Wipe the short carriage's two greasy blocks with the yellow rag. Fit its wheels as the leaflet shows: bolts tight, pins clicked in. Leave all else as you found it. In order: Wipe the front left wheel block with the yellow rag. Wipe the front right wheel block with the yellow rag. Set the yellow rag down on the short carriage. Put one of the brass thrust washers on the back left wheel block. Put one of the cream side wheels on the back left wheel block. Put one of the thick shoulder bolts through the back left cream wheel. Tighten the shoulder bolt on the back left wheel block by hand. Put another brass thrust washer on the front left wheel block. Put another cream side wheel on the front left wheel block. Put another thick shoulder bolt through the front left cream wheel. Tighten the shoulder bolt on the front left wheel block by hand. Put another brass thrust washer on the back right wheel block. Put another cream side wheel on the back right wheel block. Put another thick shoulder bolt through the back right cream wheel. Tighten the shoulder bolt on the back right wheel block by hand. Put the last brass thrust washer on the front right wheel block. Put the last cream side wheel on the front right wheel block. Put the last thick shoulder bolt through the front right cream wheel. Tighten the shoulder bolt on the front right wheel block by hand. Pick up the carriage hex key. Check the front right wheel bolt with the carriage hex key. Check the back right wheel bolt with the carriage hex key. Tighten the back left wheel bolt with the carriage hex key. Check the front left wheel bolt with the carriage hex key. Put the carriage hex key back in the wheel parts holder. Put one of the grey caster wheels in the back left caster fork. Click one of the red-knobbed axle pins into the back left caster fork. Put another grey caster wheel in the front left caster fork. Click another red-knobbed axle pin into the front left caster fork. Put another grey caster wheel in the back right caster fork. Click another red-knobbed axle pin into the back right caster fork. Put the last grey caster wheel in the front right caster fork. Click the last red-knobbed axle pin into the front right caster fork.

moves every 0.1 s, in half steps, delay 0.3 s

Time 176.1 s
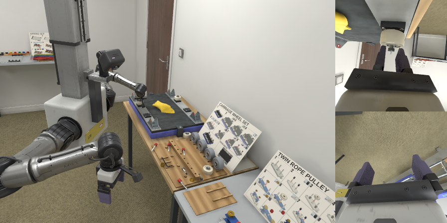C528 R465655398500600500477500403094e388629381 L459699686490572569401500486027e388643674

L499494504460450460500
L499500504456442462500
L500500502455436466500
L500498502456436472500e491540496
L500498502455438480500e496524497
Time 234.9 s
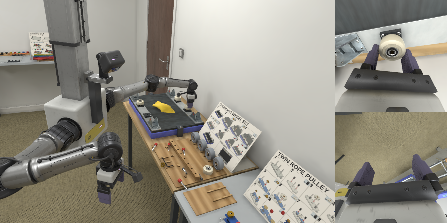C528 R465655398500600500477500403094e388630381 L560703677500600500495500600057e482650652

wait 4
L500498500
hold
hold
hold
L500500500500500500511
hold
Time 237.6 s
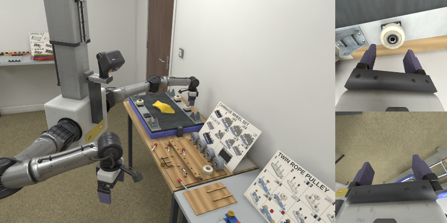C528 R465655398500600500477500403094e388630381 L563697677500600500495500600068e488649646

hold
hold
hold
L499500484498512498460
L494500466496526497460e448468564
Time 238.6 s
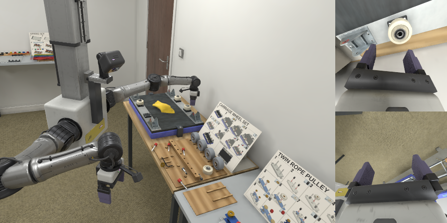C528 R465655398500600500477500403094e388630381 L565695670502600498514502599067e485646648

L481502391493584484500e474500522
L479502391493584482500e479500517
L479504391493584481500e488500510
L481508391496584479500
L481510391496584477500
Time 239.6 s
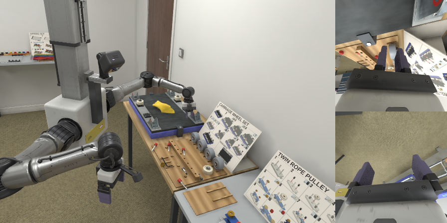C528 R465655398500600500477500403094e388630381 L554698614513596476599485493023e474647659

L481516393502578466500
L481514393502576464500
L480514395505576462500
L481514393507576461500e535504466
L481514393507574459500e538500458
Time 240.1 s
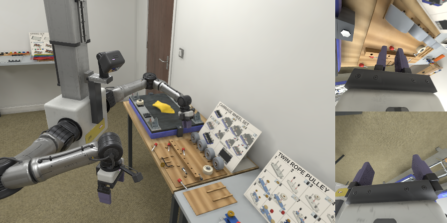C528 R465655398500600500477500403094e388630381 L549702585519592465560461430023e479648654

L481514393506574456500e539502454
L480514395508572457500e539504450
L479514393510570455500e540502446
L481514393510568453500e542504438
L480514397510566453500e537504440
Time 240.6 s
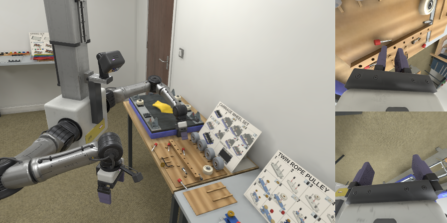C528 R465655398500600500477500403094e388630381 L544706556524586455484458411023e489649644

L481512403508562455500e533504439
L485510424507548463500
L491504448507534475500
L495502473504518487500
hold
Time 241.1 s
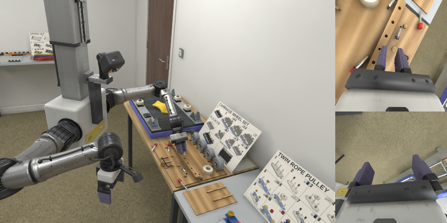C528 R465655398500600500477500403094e388630382 L538710528529579446422488439023e500650627

hold
hold
L503510496511500506500
L508520491526500513500
L511530482546500525500
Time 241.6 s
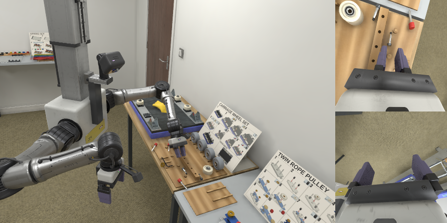C528 R465655398500600500477500403094e388630382 L537711521530577444412500453023e502650622

L512538478561500531500
L510538477563502534500
L507536481556502530500
L504536491537500519500
L501534496519500509500
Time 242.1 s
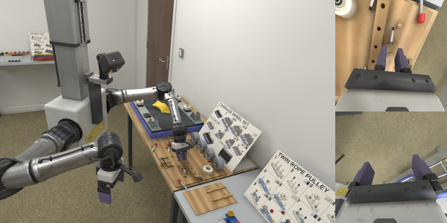C528 R465655398500600500477500403094e388630382 L539717518516594471412500453023e507646604

L500530500508500503500
L500528500
L500522500
L500514500e501504494
L500508500e501500494
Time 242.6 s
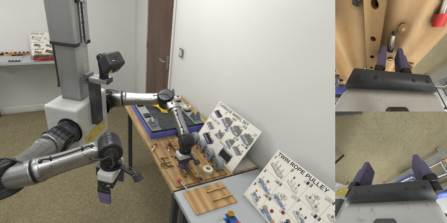C528 R465655398500600500477500403094e388630382 L540726515499600500411500454023e510650585

Le500500498
hold
hold
hold
hold
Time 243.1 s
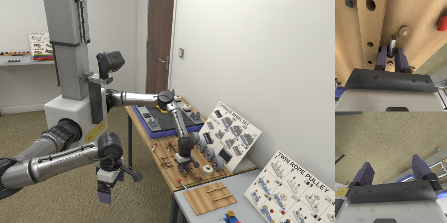C528 R465655398500600500477500403094e388630382 L540730515500600500411500454023e510652584

L500500500500500500477
hold
hold
hold
hold
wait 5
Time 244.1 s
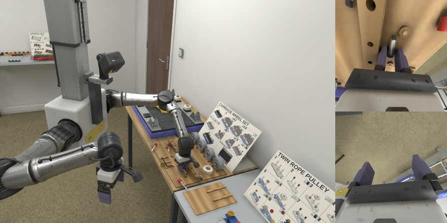C528 R465655398500600500477500403094e388630382 L540730515500600500411500454021e510652584

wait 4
L500498500
L500494500
L500482500
L498468498
L487464492
L469472480
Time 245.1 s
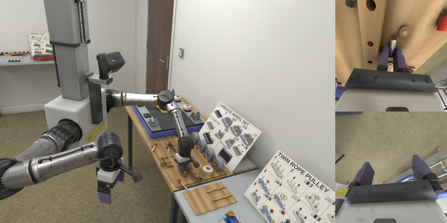C528 R465655398500600500477500403094e388631382 L540729515500600500411500454015e510652584

L456494472498500500500e499484486
L451518467
L462528475
L478530486
L493522495
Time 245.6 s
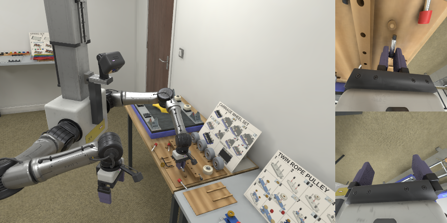C528 R465655398500600500477500403094e388630382 L534723511500600500411500454015e509647583

L500514500
L502506500
hold
hold
hold
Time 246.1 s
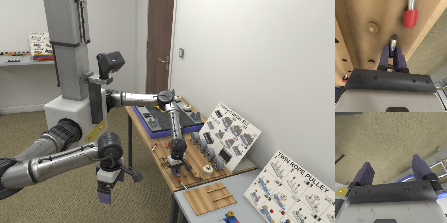C528 R465655398500600500477500403094e388630382 L529729508500600500411500454015e510650580

L498500500500500500510
L500500500500500500509
L500500500
hold
hold
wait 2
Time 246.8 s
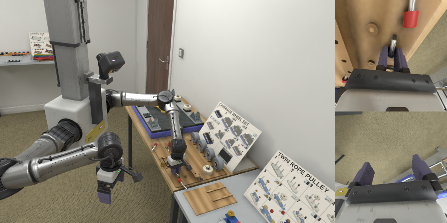C528 R465655398500600500477500403094e388630382 L529730508500600499411500454018e510650580

hold
hold
L500496500
L500488500
L500474500
L500468500
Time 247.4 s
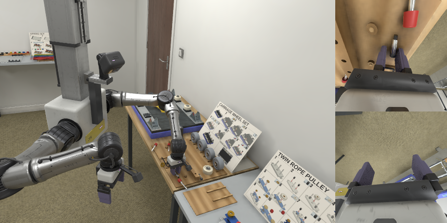C528 R465655398500600500477500403094e388630382 L529730508500600499411500454024e510650580

L500470500
L500478500e498482502
hold
hold
hold
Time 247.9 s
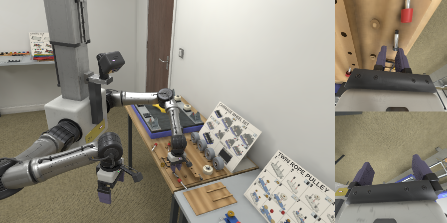C528 R465655398500600500477500403094e388630382 L529723508500600499411500454024e509647581

hold
hold
hold
hold
L498496502491500494503
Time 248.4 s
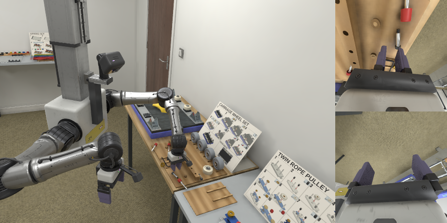C528 R465655398500600500477500403094e388631382 L529722508500600499411500454024e509646581

L497488504478500488500
L499478508463500481500
L498470510450500473500
L496464511443500469500
L494464509444500472500
L493470507457500480500
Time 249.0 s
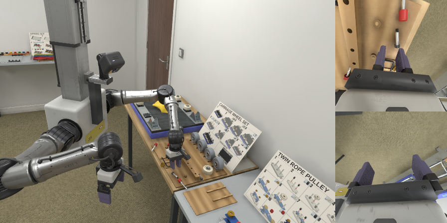C528 R465655398500600500477500403094e388631382 L529720508508598484411500454027e509644590

L495480503470500486500
L500490500485500493500
hold
hold
L500500500500500500500
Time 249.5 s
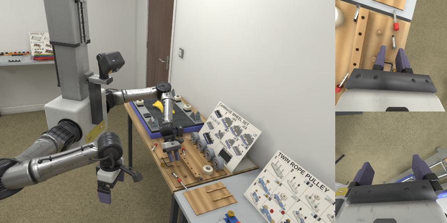C528 R465655398500600500477500403094e388631382 L527711511529578444412500453027e506648612

hold
L500502500
L501512492500494500500
L501526482500488500500
L501544472500480500500
L500556465500476500500
L499554469500480500500
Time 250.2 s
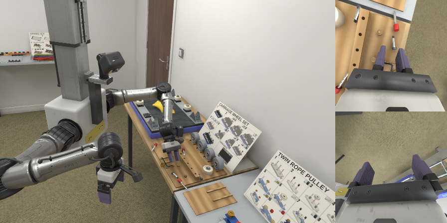C528 R465655398500600500477500403094e388631382 L527712510530577444412500452027e506649612

L500544480500486498500
L501530494
L500518500
hold
hold
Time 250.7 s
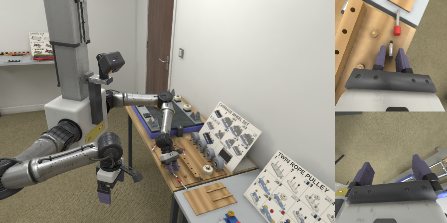C528 R465655398500600500477500403094e388630382 L527724503539577450421500439027e508662603

hold
hold
L500500500500500500473
hold
hold
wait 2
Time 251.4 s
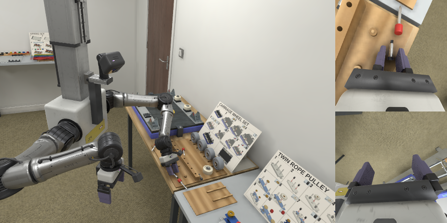C528 R465655398500600500477500403094e388631382 L527727503540577451422500437027e508663602

hold
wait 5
L500498500
L500494500
L500482502
L501470504500496502500
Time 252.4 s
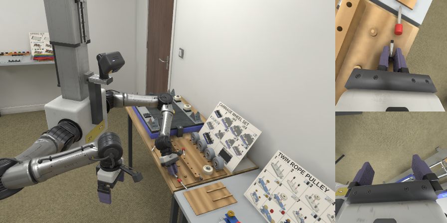C528 R465655398500600500477500403094e388631382 L527727503540577451422500437015e508663602

L505460519496486509500
L507458538495472517500
L511464561491454529500
L514474582487438536500
L516480592487428538500
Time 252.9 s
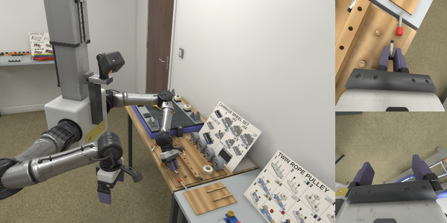C528 R465655398500600500477500403094e388631382 L528720505540578452427496432015e508660604

L517484597487424536500e478494565
L517486597488422534500e477494563
L517484597488420532500e473496562
L517486597489418528500e472496556
Re500498502 L517484597490418525500e470492554
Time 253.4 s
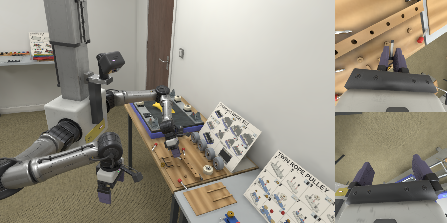C528 R465655398500600500477500403094e388630382 L532714528538586467485470406015e503658621

L517484597490418521500
L517482597491416519500
L517482597491414515500
L517484597492414513500
L517484597492414509500e469490539
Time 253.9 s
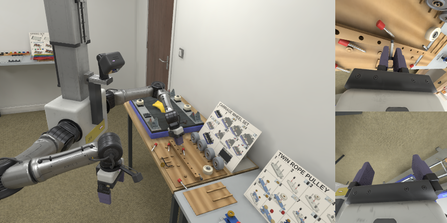C528 R465655398500600500477500403094e388630382 L536709555535593485561466428015e495656637

L517482599493414505500
L517482597494414501500
L517482597494414497500
L515482596497414493500
L517482597497414491500
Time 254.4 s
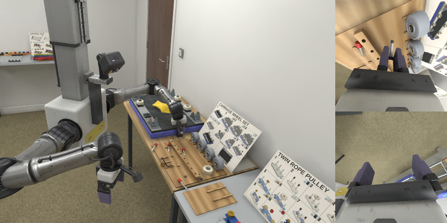C528 R465655398500600500477500403094e388630382 L541704581531595504595469499015e486655648

L517484597496414487500e476496522
L517484597497414483500e473494524
L515484598500414480500e478498518
L515484596500416478500e481498515
L517484597501418474500
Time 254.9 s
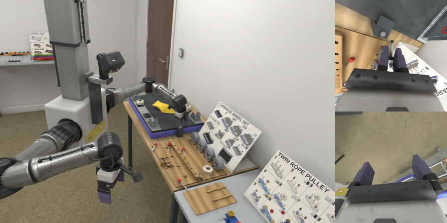C528 R465655398500600500477500403094e388630382 L545700607527593524563464568015e479655656

L517484597501420470500
L515484596502420468500
L516484594502422464500
L517484597503424460500
L517484597503424458500
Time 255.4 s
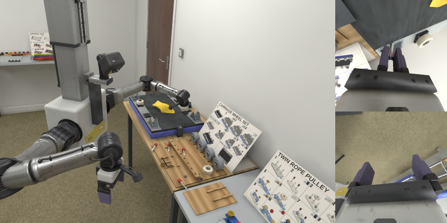C528 R465655398500600500477500403094e388630382 L550696634522588543488458590015e473655660

L517484597504426454500e495496503
L516486594507428452500
L515494586506436454500
L513504575505446458500
L509508552505462470500
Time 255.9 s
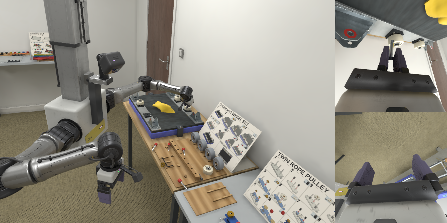C528 R465655398500600500477500403094e388630382 L554691660517578560420476554015e470655662

L505508529503478482500
L504506511
L502502502500498498500
L500500498
hold
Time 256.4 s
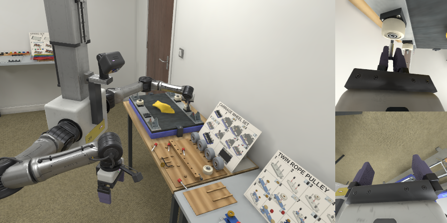C528 R465655398500600500477500403094e388630382 L556692675513572569402500519015e471657662

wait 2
L500506500
L500510502
L500514502
L500514500
L500512500
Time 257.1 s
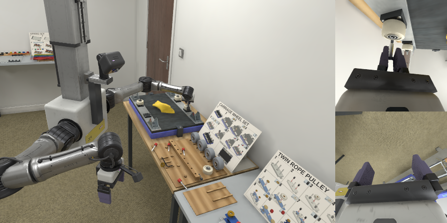C528 R465655398500600500477500403094e388630382 L556693675513571569402500519015e471657662

L500508500
hold
hold
hold
L500506500
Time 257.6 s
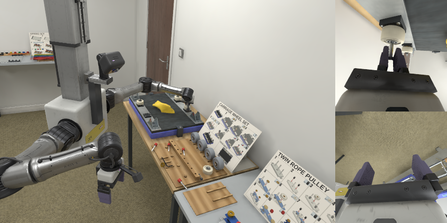C528 R465655398500600500477500403094e388630382 L556696675513571569402500519015e471658662

L500512500
L500514500
L500512500
L500508500
hold
hold
